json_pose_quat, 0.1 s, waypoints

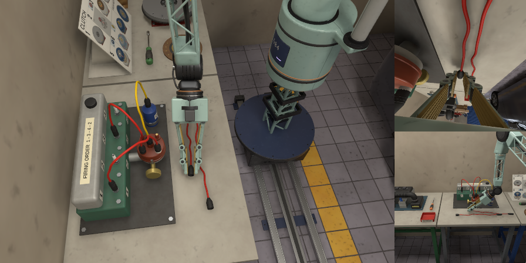R 671 380 49, 23 67 -71, -95 32 0, 20. Base. Camera 809 826 991, -19 -51 -84, -94 34 0
{"arm": {"position": [0.671, 0.380, 0.049], "rotation": [0.312, -0.537, 0.751, 0.224], "gripper": 0.020}, "base": [0.000, 0.000, 0.000]}

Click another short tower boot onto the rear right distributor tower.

{"arm": {"position": [0.678, 0.339, 0.106], "rotation": [0.270, -0.472, 0.825, 0.153], "gripper": 0.000}, "base": [0.000, 0.000, -0.001]}
